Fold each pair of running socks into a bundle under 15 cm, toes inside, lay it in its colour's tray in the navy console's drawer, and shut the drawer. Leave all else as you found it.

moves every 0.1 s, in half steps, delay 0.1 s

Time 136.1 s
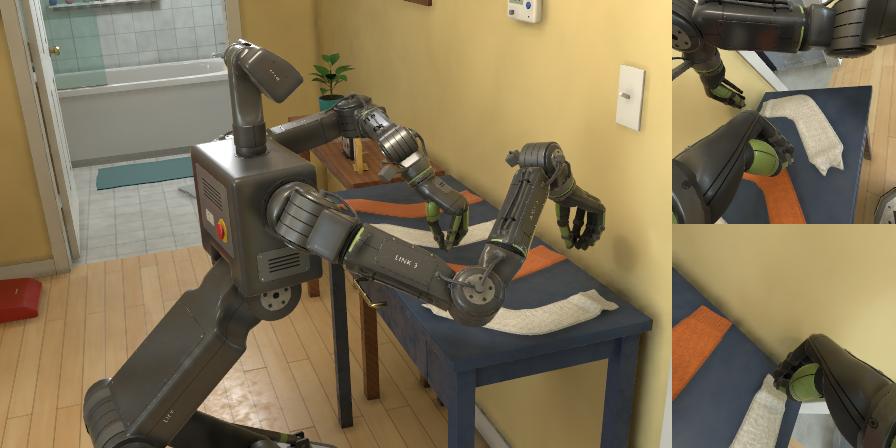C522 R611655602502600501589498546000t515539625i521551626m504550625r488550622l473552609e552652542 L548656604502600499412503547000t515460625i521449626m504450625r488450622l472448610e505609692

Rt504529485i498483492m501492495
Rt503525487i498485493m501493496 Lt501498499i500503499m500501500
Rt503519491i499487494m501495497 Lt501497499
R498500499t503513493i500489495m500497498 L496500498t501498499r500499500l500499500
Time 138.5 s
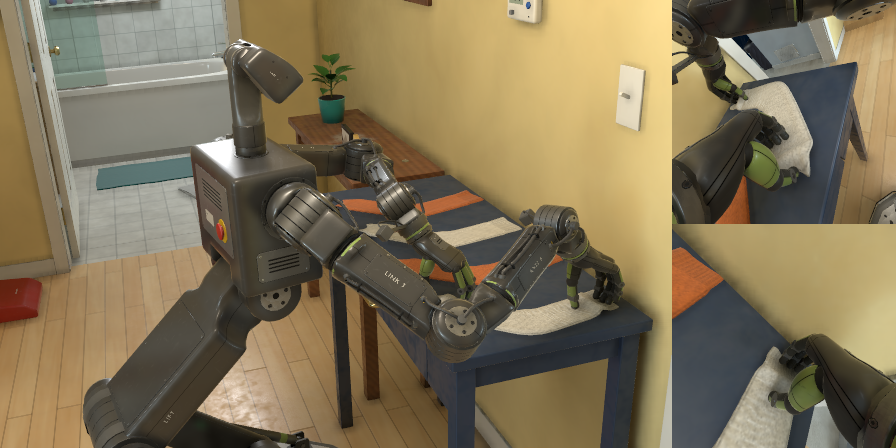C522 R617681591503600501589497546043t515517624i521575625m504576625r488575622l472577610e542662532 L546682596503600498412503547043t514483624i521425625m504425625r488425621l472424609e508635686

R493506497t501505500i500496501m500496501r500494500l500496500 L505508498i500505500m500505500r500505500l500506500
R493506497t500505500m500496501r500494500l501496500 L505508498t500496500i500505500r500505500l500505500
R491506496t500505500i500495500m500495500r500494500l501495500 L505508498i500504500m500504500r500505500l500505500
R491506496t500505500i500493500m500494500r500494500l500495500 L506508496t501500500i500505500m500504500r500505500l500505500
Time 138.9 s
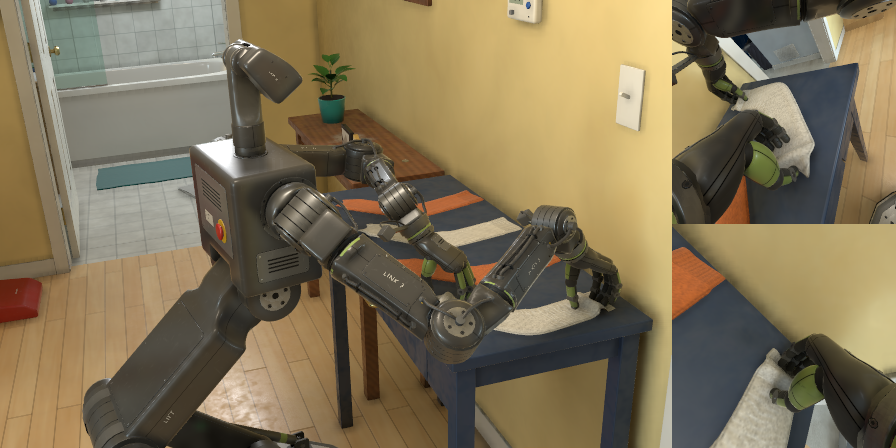C522 R616681590502600501589497546035t515522624i521571626m504571626r488568622l472573610e542662531 L547682596503600498412503547036t515482624i521430625m504430625r488430621l472430609e508635685

R491506496t500504500i500493500m500494500r500494500l500495500 L508508497i500504500m500504500r500505500l500505500
R491506496t500504500i500494500m500495500r500494500l500495500 L508508497t501499500i500504500m500504501r500505500l501505500
R490506498t500504500i500493500m500494500r500494500l500494500 L505508498i500504501m500504501r500505500l501505500
R490506498t500503500i500493499m500495500r500494500l500494500 L505506498t500497500i500503501m500504501r500505500l500505500
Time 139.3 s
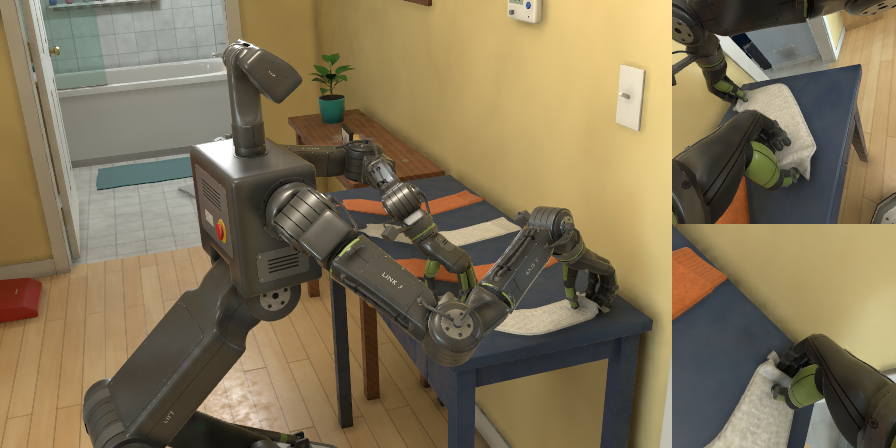C522 R614681589503600501589497546021t515528624i521564626m504565625r488561622l472567610e541663529 L548682595502600498412503547033t515485624i521437625m504436625r488436621l472436609e509635684

R491506496t500503500i500493499m500495500r500494500l500494500 L505508498i500503501m500504501r500505500l500505500
R491506496t500503501i500493500m500495500r500494500l500494500 L505508498i500504500m500504500r500505500l500505500
R491506496t500502501m500495500r500494500l500494500 L505508498i500504500m500504500r500505500l500505500
R491506496t500503501i500495500m500495500r500494499l500494500 L505508498i500504501m500504501r500505500l500505500
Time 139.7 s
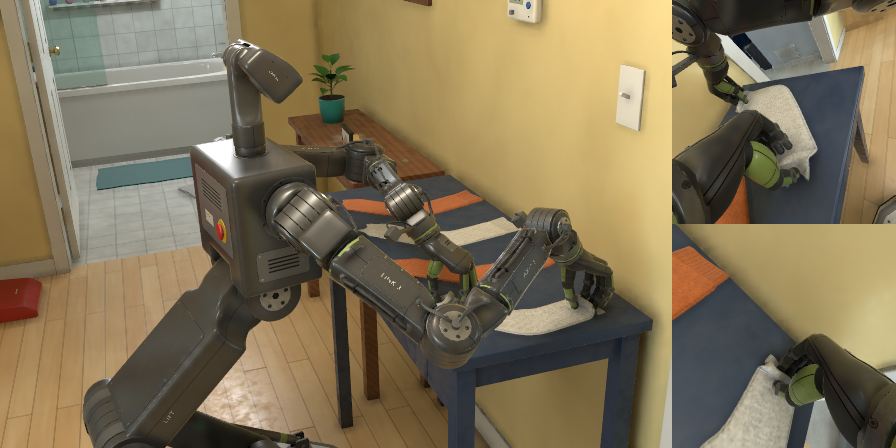C522 R613681589503600501589497546007t515534624i521556626m504557625r488553622l472558610e540663528 L550682594502600498412503547026t515485625i521444625m504443625r488443622l472443609e509635682

Rt500504500i500493499m500495500r500495499l500494500 Li500503501m500504501r500505500l500505500
Rt500505500i500493498m500494500l500494500 Li500504501m500504501r500505500l500505500
Rt499506500i499493498m500494500 Li500504499m500504500r500505500l500504500
Rt499502499i499497499m500494499 Li500504499m500505500r500505500
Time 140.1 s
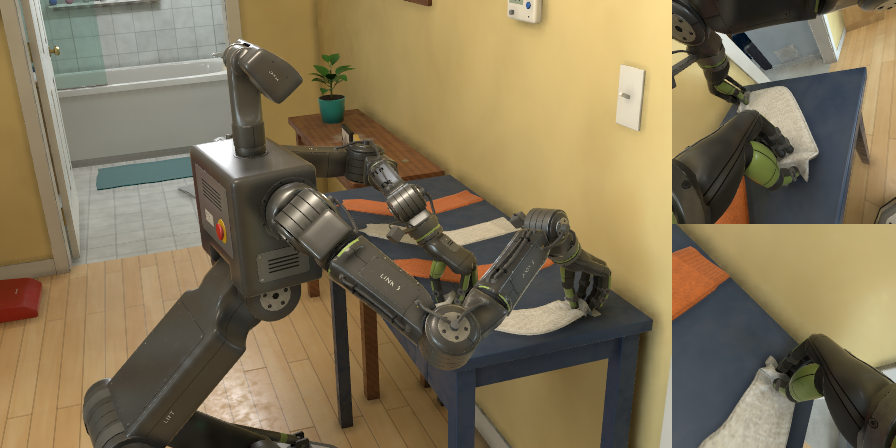C522 R612681588503600501589497546001t516536625i522552626m504552626r488547621l472551610e539663527 L551682593503600498412503547018t515483624i521450625m504449625r488449622l472449609e509635682

Rt501514495i498491497m501495497 Lt500490499i500502499m501500500r500503500
Rt503532486i498481492m501490495 Lt502472494i499509496m500504498
Rt506545474i497473486m502487492 Lt504456485i498517491m501508496
Rt507547472i497473485m501486492 Lt506454478i498519488m501511494
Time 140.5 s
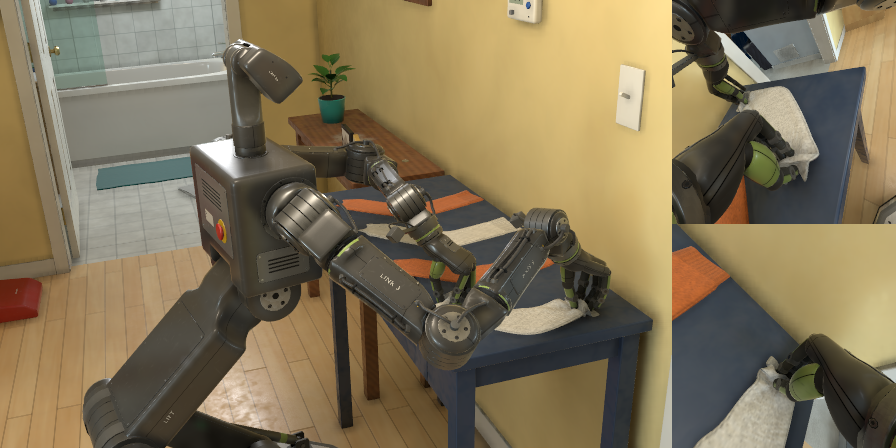C522 R612681588503600501589497546000t515537625i520551626m504551626r488547621l472550610e539663527 L550682594502600499412503547006t515476624i520457623m504453624r488453622l472451609e509635682

Lt506457479m501510495
Rm503489494 Lt506457479m500511495
hold
Lt506457478
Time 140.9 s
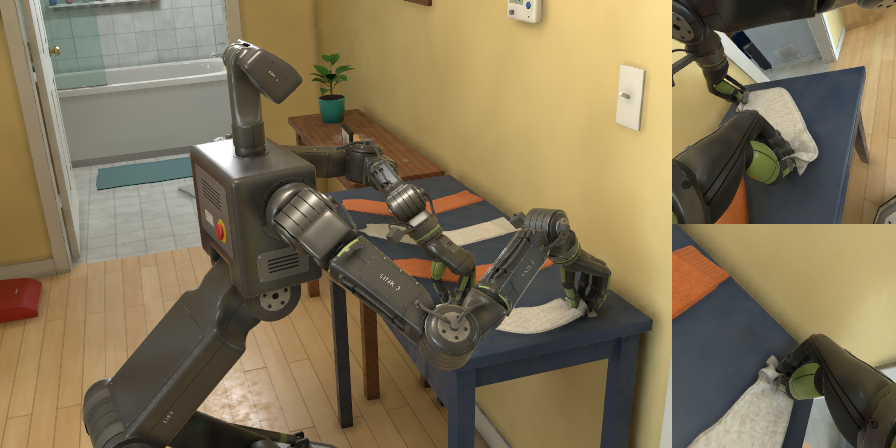C522 R612681588503600501589497546000t516540624i522552626m505549625r488547621l472550610e539663527 L550683593502600499412503547000t515470623i520455624m504455623r488453622l472451609e509635682

Ri495471485m502487493 Li497522487m501510494
hold
hold
hold
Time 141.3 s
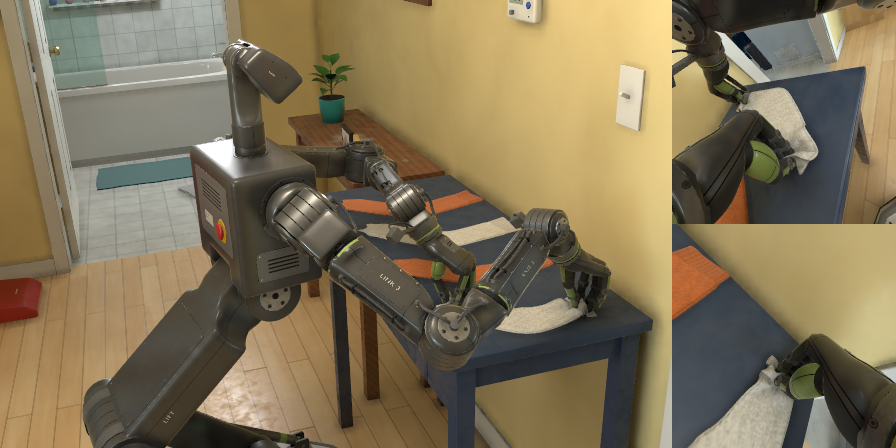C522 R612681588503600501589497546000t516541624i523552626m505549626r488547621l472550610e539663527 L550682593503600498412503547000t516469623i521454624m504456624r488453622l472451609e509635682

Rm500486492 Lt505457477
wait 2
R497502503i495471484 L499502502
R496482500 L502482501
R493458501 L504456502
R489434510t506543473i495470484 L500434511
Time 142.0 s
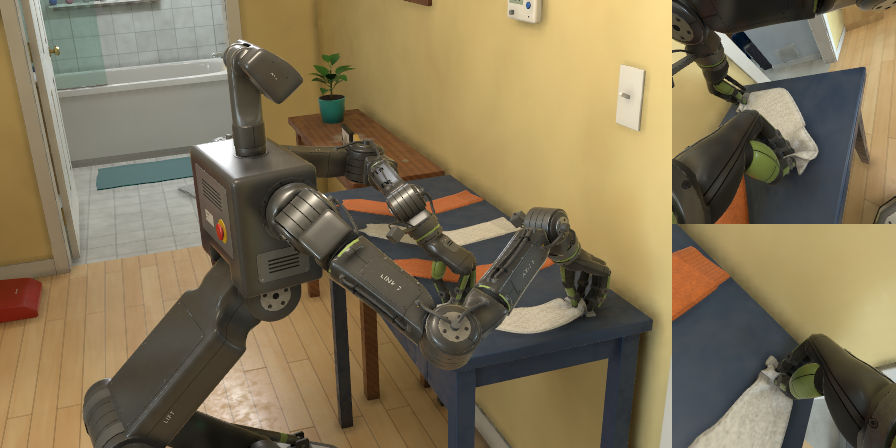C522 R612680588502600501589498546000t516541624i522553626m504549626r488547621l472550610e540662527 L551682594502600499412503547000t516469623i521454624m504455624r488453622l472451609e509634682

R485424524 L492424523e499438522
R483418538e519488517 L486418537e492416534
R484414546 L484414546e484408541
R485412548 L484414546e476404540
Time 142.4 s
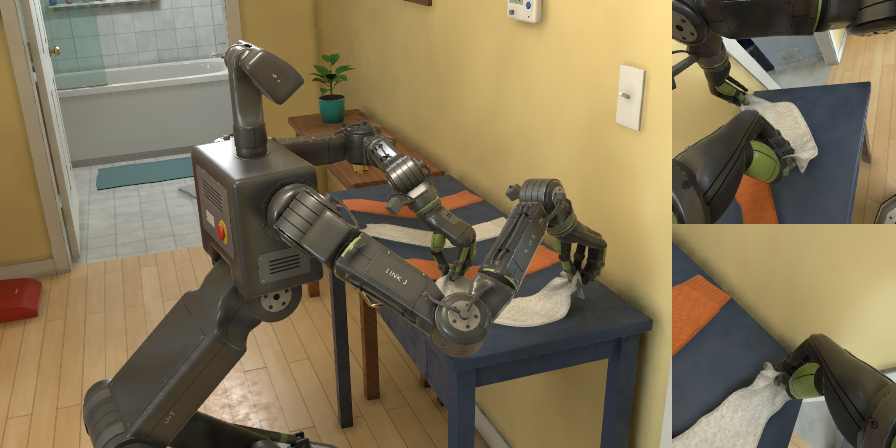C522 R609664593503600501589497546000t516541624i522553626m504549626r488547621l472550610e547656534 L550664599503600499412503547000t516469624i521454624m504455624r488453622l472451609e507617689

R484420546 L485420544e472412534
R488450527 L488450527
L494480508
R498498499
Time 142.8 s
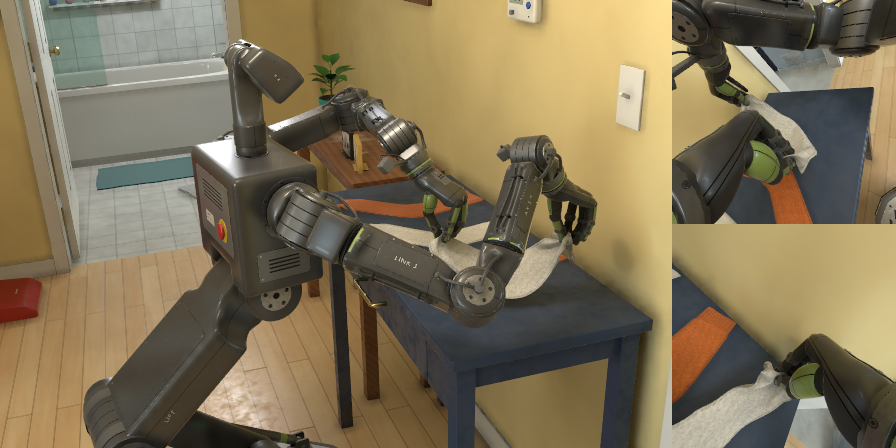C522 R607651601502600501589497546000t516541624i522553626m504549626r488547621l472550610e552651541 L547652607503600499412503547000t516469624i521454624m504455624r488453622l472451609e503605694

hold
hold
hold
R497496503 L497498503
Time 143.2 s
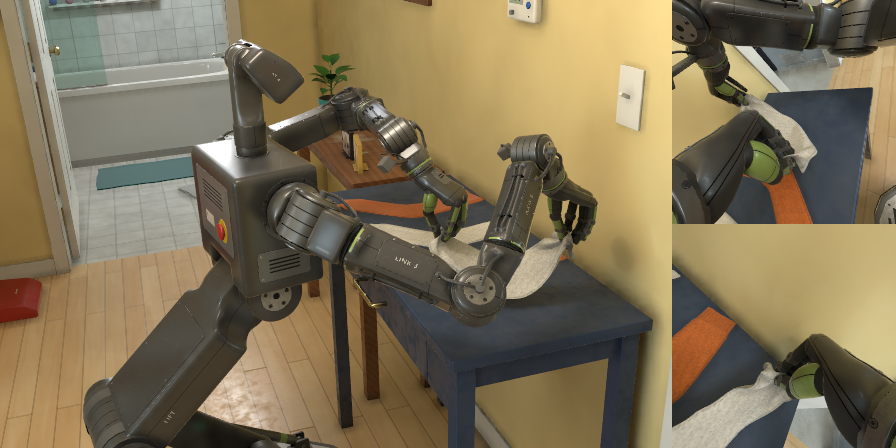C522 R607651601502600501589498546000t516541624i522553626m504549626r488547621l472550610e552651541 L548652606502600499412502547000t516469624i521454624m504455624r488453622l472451609e503605694

R497498503 L497500503
R497498503
hold
hold
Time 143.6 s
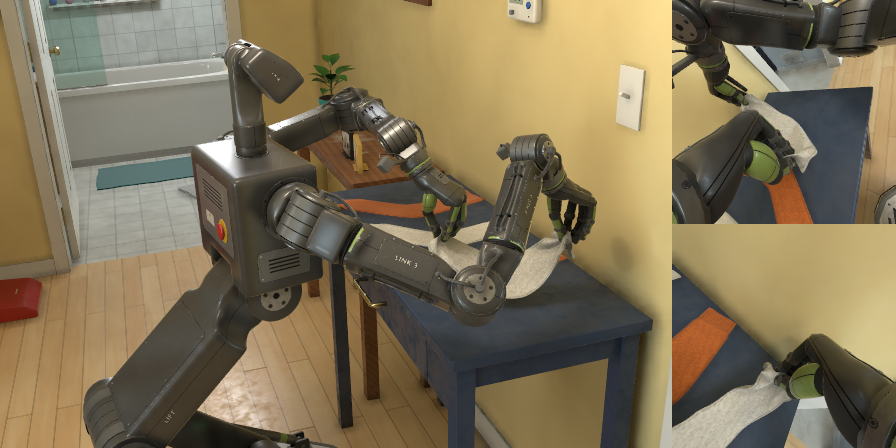C522 R607651601502600501589498546000t516541624i522553626m504549626r488547621l472550610e552651541 L547652607502600499412503547000t516469624i521454624m504455624r488453622l472451609e503605694

hold
R476498540 L474498539
R453498577 L452500579500502500500
R439498598 L441500599e447506595
R440498596500502500500 L440500596e439502589
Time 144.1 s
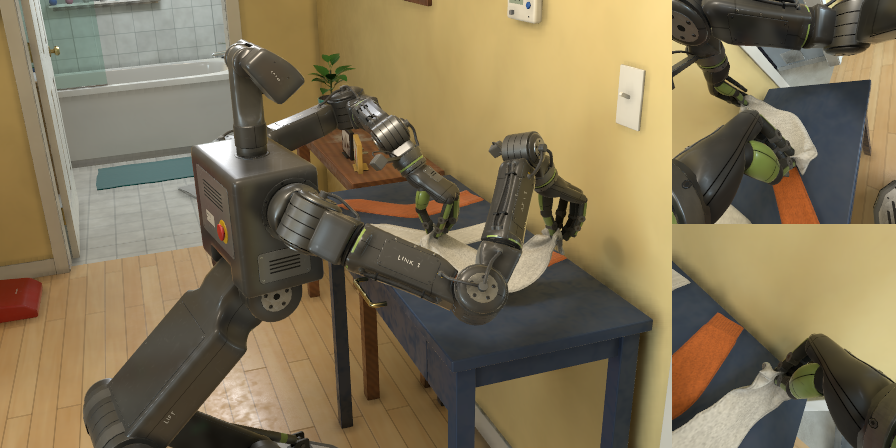C522 R602651609502600501589498546000t516541624i522553626m504549626r488547621l472550610e554652546 L543652614503600499412503548000t516469624i521454624m504455624r488453622l472451609e499606703

R442498590e513494558 L442500590500502500500
R443498589e514480552 L442502590
R443498589501502498500e515470550 L444500591499502502500
R444502591e514466552 L443502593499502502500
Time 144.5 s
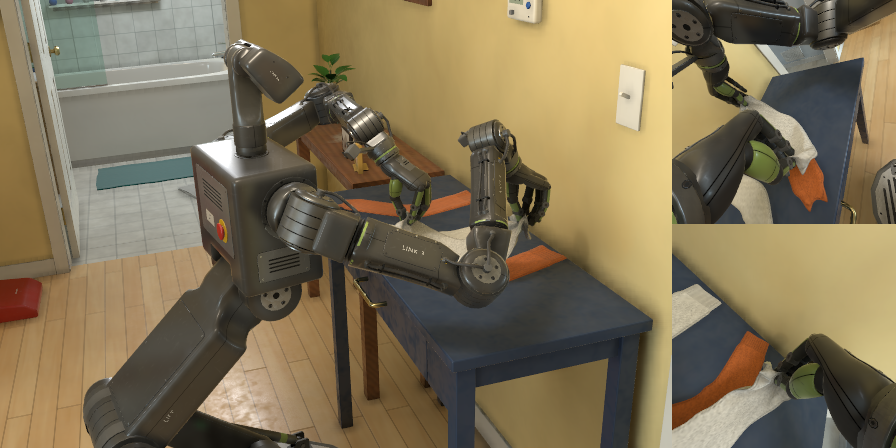C522 R590651629502600501589498545000t516541624i522553626m504549626r488547621l472550610e556651559 L531652635503600499413504549000t516469624i521454624m504455624r488453622l472451609e484607722

R446504592500502500500e510470561 L446504592
R452506593 L452508593502502501500
R466516592 L466516592
R477526591 L479526591
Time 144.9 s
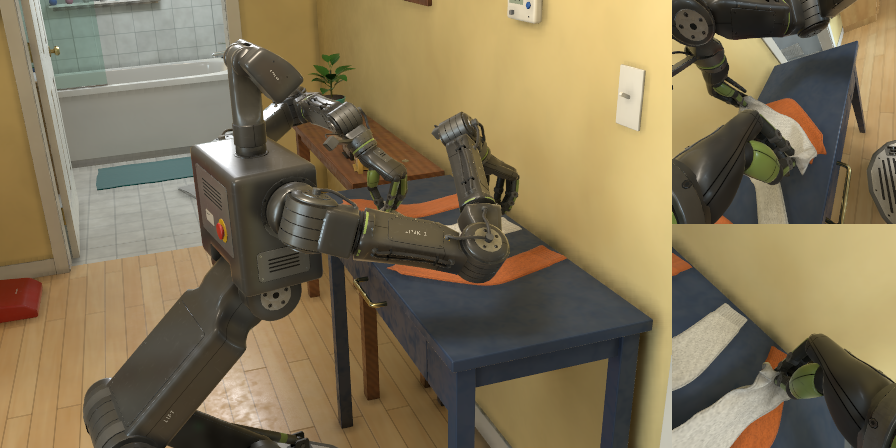C522 R579652649502600501590497544000t516541624i522553626m504549626r488547621l472550610e558645573 L520654655503600498413503550000t516469624i521454624m504455624r488453622l472451609e462612737

R491536590 L494536593
R502544590e486494562 L503544591
R506552586e487488553 L506552586
R507552578e483496554 L507554578
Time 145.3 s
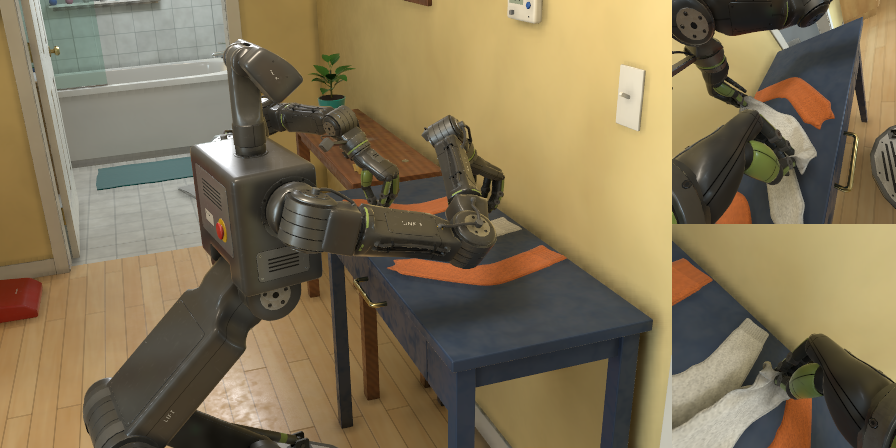C522 R577660669502600500590498544000t516541624i522553626m504549626r488547621l472550610e555645589 L518661676502600498413503550000t516469624i521454624m504455624r488453622l472451609e443620743

R507556569e477508551 L506556570
R506556560 L505556563
R504554550 L505552553
R505546537m501487492 L503546538t505458478i497522487
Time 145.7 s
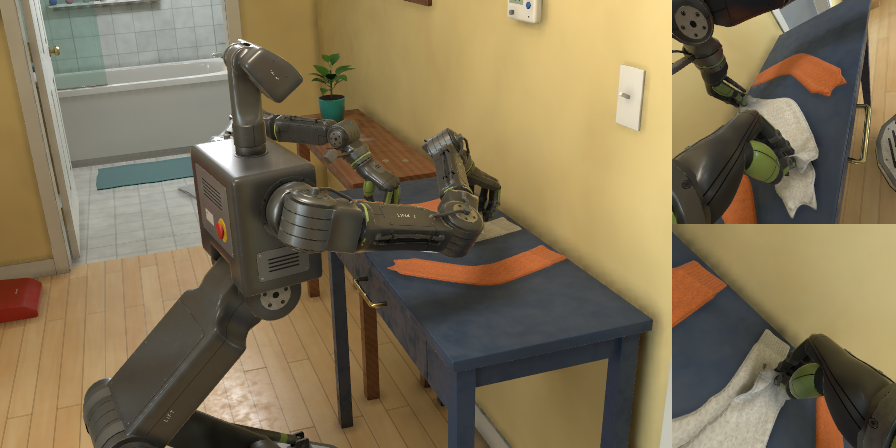C522 R578673685502600500590498544000t516541624i522553626m504549626r488547621l472550610e551645600 L520674692502600498413502550000t516469624i521454624m504455624r488453622l472451609e433626744

R514528524t504531483i497480490m501494495r499505501l499504500 L491526525t503466486i498513493m501503497r499495500l499496501
R522510514t501514495i498492497m500500498r500506501l500505500 L477508516t501482495i500499499m500494499r500492500l499494500
R528498510501500498500t499487500i499513499m500512499r500515500l499518500 L472498514501500498500t499506500i500477502m500476501r499479500l500478501
R524498511t499470500i499527498m500525500r500525501l501527500e497480516 L474498510t499521500i500470501m499470501r500472500l500473500
